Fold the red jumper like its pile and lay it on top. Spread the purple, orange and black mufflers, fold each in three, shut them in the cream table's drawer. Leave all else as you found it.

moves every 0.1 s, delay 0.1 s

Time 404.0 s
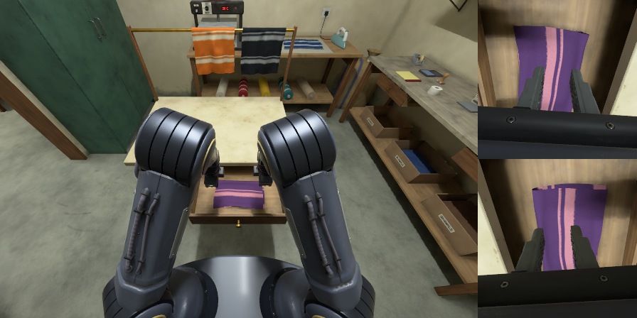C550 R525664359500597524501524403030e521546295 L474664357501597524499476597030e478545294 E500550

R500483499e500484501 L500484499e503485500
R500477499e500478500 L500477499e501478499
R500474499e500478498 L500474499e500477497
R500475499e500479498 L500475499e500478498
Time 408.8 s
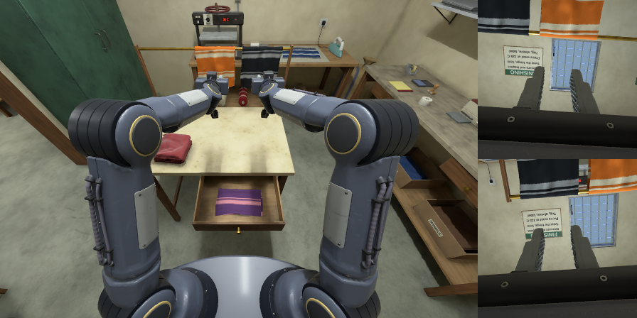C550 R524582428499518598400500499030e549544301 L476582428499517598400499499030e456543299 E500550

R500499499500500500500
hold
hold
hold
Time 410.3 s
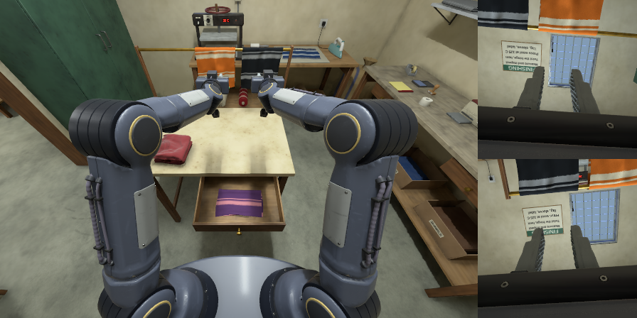C550 R523582429499517599400499499030e548544303 L476581428499516599400499499030e456543301 E500550

B537515500
B546519500
B551521500
B558523500
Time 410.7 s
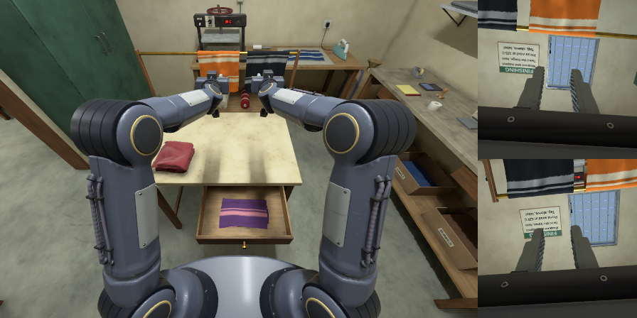C550 R523582429499517598400500499030e549544299 L476582428499517599400499499030e457544297 E500550

B562525501
B564526501
B564526500
B563525500
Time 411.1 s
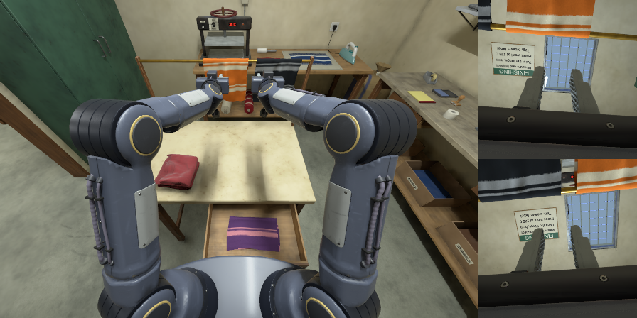C550 R524582429499517598400500499030e548544301 L476582428499517599400499499030e456543299 E500550

B560524500
B556523500
B552522500
B544518501
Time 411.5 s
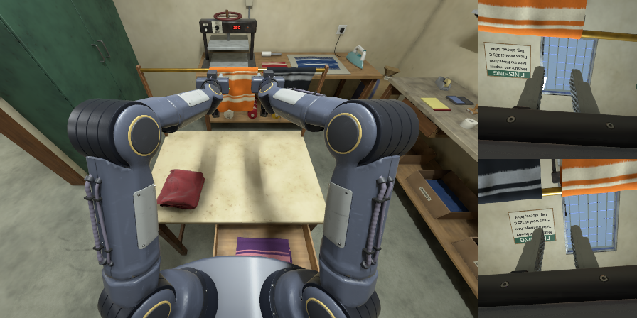C550 R524582428499518598400500499030e549543300 L476582427499517599400499499030e456543298 E500550

B536514500
B527511500
L502497497500500500500 B518507500
hold
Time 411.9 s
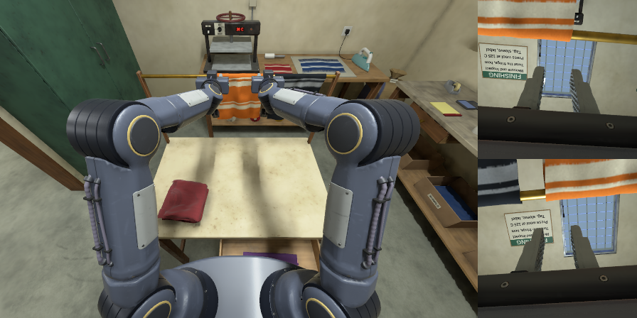C550 R524582428499517598400500499030e549543300 L476582427499517599400500499030e456543298 E500550

L501499498
hold
hold
hold
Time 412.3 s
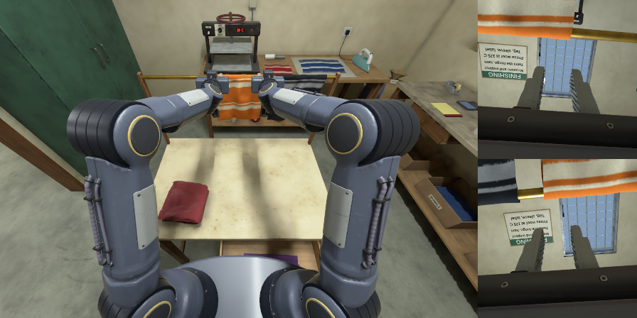C550 R523582429499517598400500499030e548544301 L476581427499517599400499499030e456543299 E500550

hold
hold
hold
R495501518 L507502520
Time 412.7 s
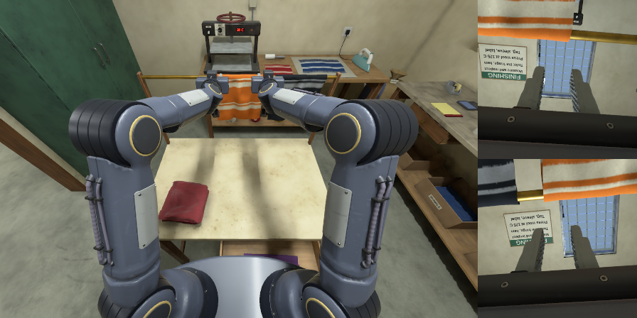C550 R524582429499517598400500499030e548544301 L476582428499517599400499499030e456543299 E500550

R491503538500501500500 L513505541499500500500
R492507548 L511509550e532537536
R495505545e482538535 L507505545e513539537
R498504537e499538534 L502504537501501500500
